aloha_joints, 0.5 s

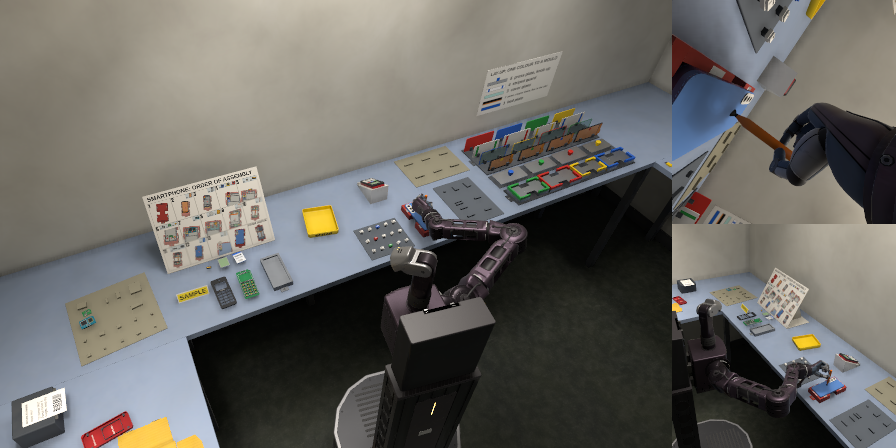R joints 117 63 -122 124 7 -59 17, 578 -264 933, 75 -63 -17, 65 76 2, 1, tips 16 27 91, 16 46 92, 6 37 56, -9 35 50, -18 34 45. Torso joints 460. Base. Camera -716 481 2276, 67 -20 -72, -27 -96 1
[2.039, 1.097, -2.126, 2.165, 0.114, -1.032, 0.303, 0.01, 0.016, 0.027, 0.091, 0.016, 0.046, 0.092, 0.006, 0.037, 0.056, -0.009, 0.035, 0.050, -0.018, 0.034, 0.045, 0.460, 0.000, 0.000, 0.000]

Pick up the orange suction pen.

[2.012, 1.086, -2.137, 2.159, 0.053, -1.050, 0.287, 0.00, 0.016, 0.032, 0.089, 0.016, 0.042, 0.090, 0.006, 0.037, 0.056, -0.009, 0.035, 0.050, -0.018, 0.034, 0.044, 0.460, 0.000, 0.000, 0.000]
